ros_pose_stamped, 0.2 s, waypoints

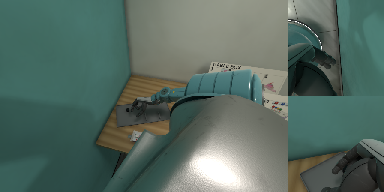R 345 -396 79, 18 66 -73, 97 -26 0, 19, tips 15 23 124, 15 70 125, 7 44 75. L 220 241 -21, 80 -56 -24, 21 -11 97, 96, tips 15 12 123, 21 -106 124, 4 -106 125. Base. Head -58 48. Camera 77 -67 695, 36 -57 -74, -85 -53 0
right_pose: {position: {x: 0.3452, y: -0.3962, z: 0.0790}, orientation: {x: -0.737, y: -0.567, z: -0.294, w: 0.223}}
right_gripper: {position: 0.0185}
right_thumb: {thumb_x: 0.0152, thumb_y: 0.0234, thumb_z: 0.1244}
right_index: {index_x: 0.0154, index_y: 0.0700, index_z: 0.1253}
right_middle: {middle_x: 0.0066, middle_y: 0.0438, middle_z: 0.0746}
left_pose: {position: {x: 0.2202, y: 0.2405, z: -0.0214}, orientation: {x: 0.693, y: 0.372, z: 0.279, w: 0.552}}
left_gripper: {position: 0.0960}
left_thumb: {thumb_x: 0.0152, thumb_y: 0.0119, thumb_z: 0.1231}
left_index: {index_x: 0.0212, index_y: -0.1056, index_z: 0.1243}
left_middle: {middle_x: 0.0041, middle_y: -0.1062, middle_z: 0.1253}
base: {forward: 0.0000, left: 0.0000, turn_left: 0.000}
head: {pan: -1.012, tilt: 0.836}

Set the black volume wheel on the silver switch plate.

right_pose: {position: {x: 0.3610, y: -0.4061, z: 0.0741}, orientation: {x: -0.811, y: -0.448, z: -0.332, w: 0.175}}
right_thumb: {thumb_x: 0.0154, thumb_y: 0.0234, thumb_z: 0.1243}
right_index: {index_x: 0.0153, index_y: 0.0701, index_z: 0.1253}
right_middle: {middle_x: 0.0065, middle_y: 0.0438, middle_z: 0.0738}
left_pose: {position: {x: 0.2203, y: 0.2405, z: -0.0214}, orientation: {x: 0.693, y: 0.372, z: 0.279, w: 0.552}}
head: {pan: -1.009, tilt: 0.836}
